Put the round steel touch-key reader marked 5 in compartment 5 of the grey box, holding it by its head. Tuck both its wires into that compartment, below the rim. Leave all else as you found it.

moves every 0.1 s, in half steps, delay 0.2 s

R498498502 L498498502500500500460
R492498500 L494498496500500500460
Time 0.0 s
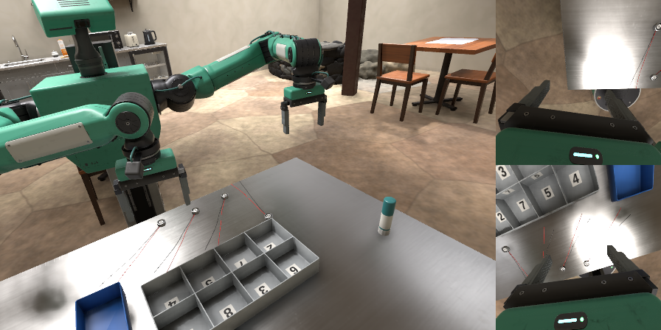C529 R446594371500600500407500464110e353551358 L537586451500600499407499463110e520537543

R484498498 L488498486502500500460
R476498497 L483500474502498500464
R470498495 L479502466
R468498493 L477502464500498498500e531562457
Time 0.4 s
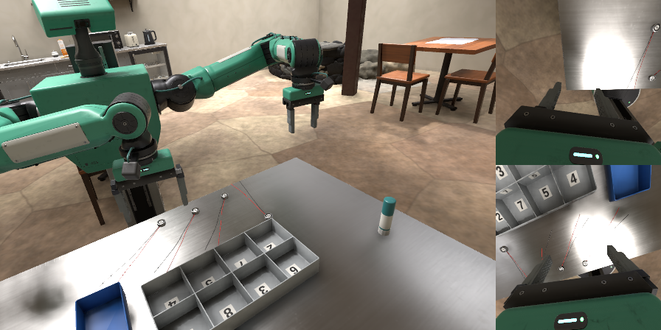C529 R445594371500600500407500464110e352551358 L536586450500600500407500463066e521539542

R468498495 L477504466500498498500e527558457
R470498495 L481504472500498500500
R472498495 L484502476500498500500e508486478
R474498497 L484500476e502458480
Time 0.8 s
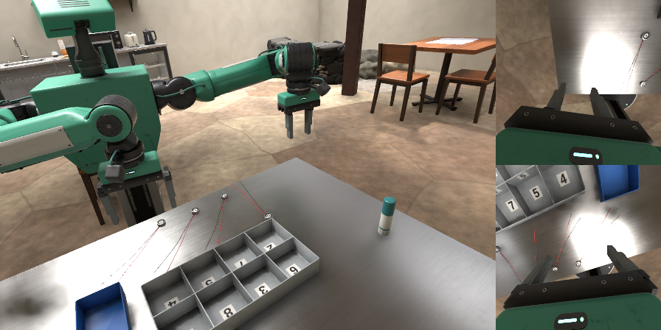C529 R438594370500600501407500463110e346551356 L531587441500600500408500461049e527550533

R476498497 L481500474498498500500e498446480
R476500497 L483502474
R476498497 L484502476
R476498497 L484502476500498500500
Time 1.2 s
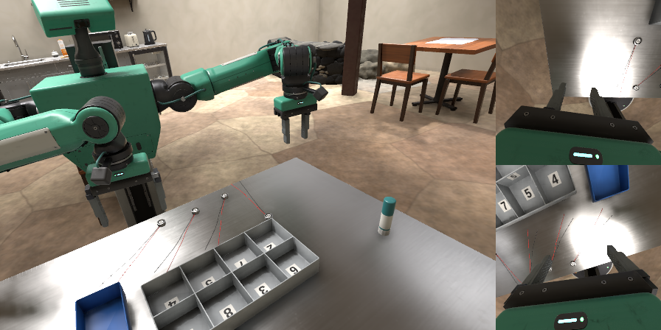C529 R433594368500600500407500463110e341551354 L528588436500600500408500460049e528544529

R460498493 L473506457500496500500
R434498485 L458514427498496500500
R424498482 L446524407498496500500
R432500485 L442530405500494500500
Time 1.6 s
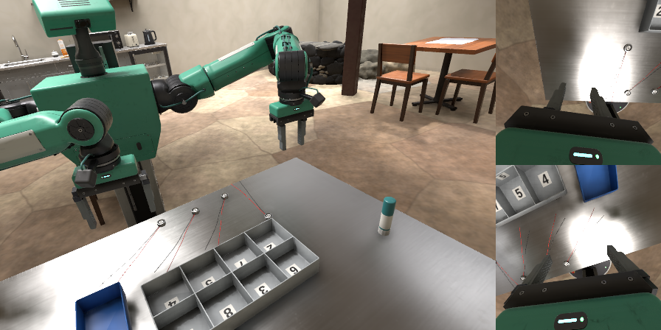C529 R425594367500600500407500463110e335552353 L524590427500600501409500458049e526531522

R452500491 L448540411498494500500
R470498497 L452550415498494500500
R484496500 L458558425
R492498500 L463566437498496500500
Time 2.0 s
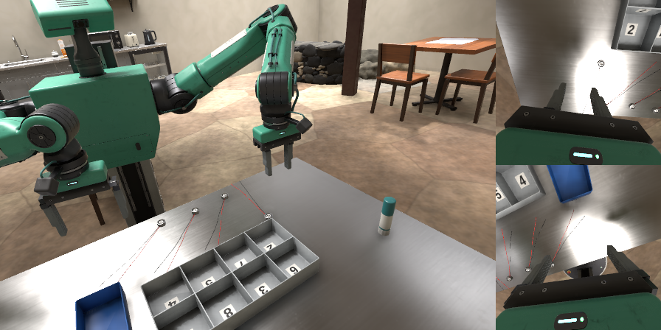C529 R413594364500600500407500464110e321553352 L512598406500600501411501454049e523516498

R496498500 L473566457
L484562476
L492546490
L496530498
